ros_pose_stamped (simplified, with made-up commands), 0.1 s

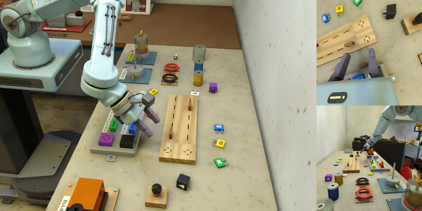R 603 -403 86, 66 -12 -74, -19 -98 -1, 47. Camera 709 -975 620, -11 79 -61, 99 14 0
pose: {position: {x: 0.6029, y: -0.4028, z: 0.0859}, orientation: {x: 0.928, y: -0.090, z: 0.359, w: 0.029}}
gripper: {position: 0.0472}

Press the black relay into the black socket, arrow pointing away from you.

pose: {position: {x: 0.6284, y: -0.4445, z: 0.0799}, orientation: {x: 0.929, y: -0.109, z: 0.351, w: 0.039}}
